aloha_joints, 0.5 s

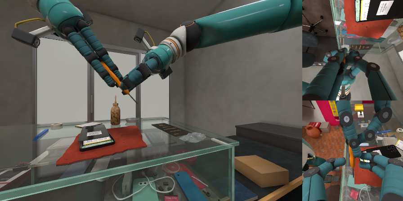R joints 112 76 -94 112 147 -43 37, 419 -55 137, 2 76 -65, 100 -1 3, 28, tips 0 -23 129, 12 22 130, -12 21 130. L joints 110 57 -75 102 -59 56 70, 441 -34 172, 9 -63 -77, 100 6 7, 0, tips 0 -9 135, 12 -21 157, -12 -14 157. Torso joints 484. Base. Head -22 0. Camera 191 -34 113, 92 -38 0, -38 -92 0
[1.929, 0.997, -1.306, 1.781, -1.037, 0.975, 1.218, 0.00, 0.000, -0.009, 0.135, 0.012, -0.021, 0.157, -0.012, -0.014, 0.157, 1.961, 1.326, -1.634, 1.956, 2.570, -0.750, 0.638, 0.22, 0.000, -0.023, 0.129, 0.012, 0.022, 0.130, -0.012, 0.021, 0.130, 0.484, 0.000, 0.000, 0.000, -0.391, 0.001]

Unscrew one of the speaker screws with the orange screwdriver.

[1.928, 0.997, -1.306, 1.781, -1.036, 0.975, 1.218, 0.00, 0.000, -0.017, 0.129, 0.012, -0.011, 0.155, -0.012, -0.012, 0.157, 1.961, 1.325, -1.634, 1.956, 2.569, -0.749, 0.640, 0.13, 0.000, -0.017, 0.129, 0.012, 0.017, 0.130, -0.012, 0.016, 0.130, 0.484, 0.000, 0.000, 0.000, -0.391, 0.000]
